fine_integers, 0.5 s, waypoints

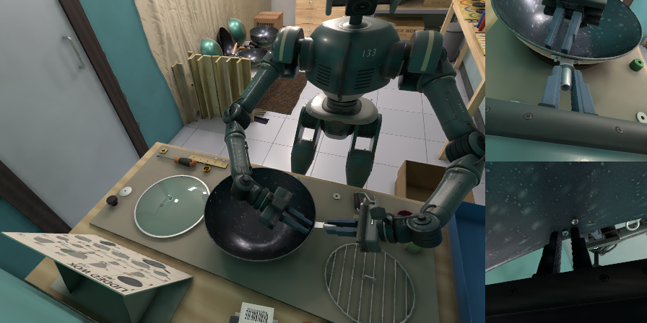R 599 1 99, 12 94 -32, -98 17 14, 15. L 581 68 105, 1 -91 -42, -100 -1 -1, 14. Base. Camera 1004 55 748, -63 -35 -69, -40 91 -10
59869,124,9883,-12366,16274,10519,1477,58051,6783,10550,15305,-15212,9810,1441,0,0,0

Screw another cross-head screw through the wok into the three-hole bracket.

59750,479,10047,-14731,13332,8960,1501,57930,6541,10470,15221,-15230,9739,0,1,-8,2
